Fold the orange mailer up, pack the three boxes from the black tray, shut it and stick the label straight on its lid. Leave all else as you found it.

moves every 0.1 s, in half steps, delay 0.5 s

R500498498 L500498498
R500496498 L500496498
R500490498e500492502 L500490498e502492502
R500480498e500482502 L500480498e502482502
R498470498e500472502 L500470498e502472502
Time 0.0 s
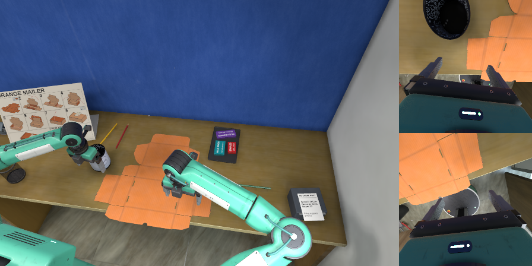C549 R475728368500600499595500468110e551683313 L375742415501600500595499468110e287700386

R499464496e500466502 L498462498e502464502
R500454498e500458502 L498454498e502456502
R500446498e500452502 L500446498e504452503
R500440498e498448502 L500440498e504450503
R500442498e498452502 L500442498e504452503
R500454498e500460502 L500452498e504458503
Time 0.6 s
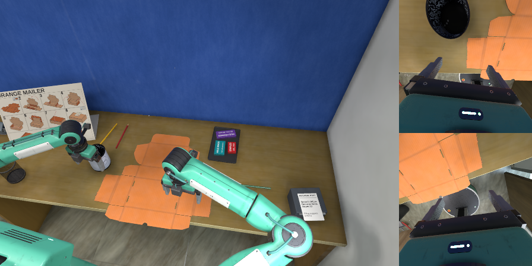C549 R475724368500600499595500468110e551680313 L375738415501600500595499468110e287696386

R500460498e500460502 L500458498e504460503
R500458498e500458502 L500456498e504458503
R500452498e500456502 L501452496e502456502
R499452496e500456502 L501452496e502454502
R499452496e500456502 L500452498e502454502
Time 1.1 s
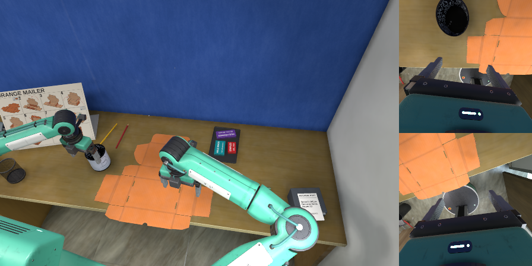C549 R476710368500600499595500468110e550667313 L375724415501600500595499468110e287684386

R500452498e500456502 L500452498e504454503
R500452498e500454502 L500450498e504454503
R500452498e500454502 L500450498e504454503
R500452498e500454502 L500450498e502454502
R500452498e500456502 L500454498e502454502
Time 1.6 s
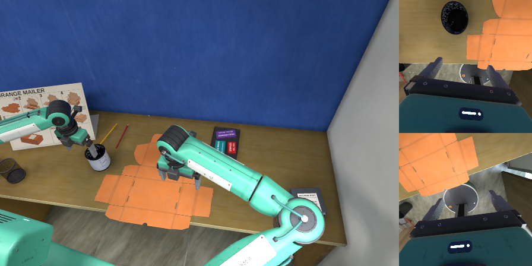C549 R475699368500600499595500468110e550656313 L375713415501600500595499468110e287672386

R500454498e500456502 L500454498e502454502
R501452496e500454502 L498452498e502454502
R501450496e500452502 L498448498e502454502
R498450498e500454502 L501450496e504454503
R498454498e500456502 L501454496e504456503
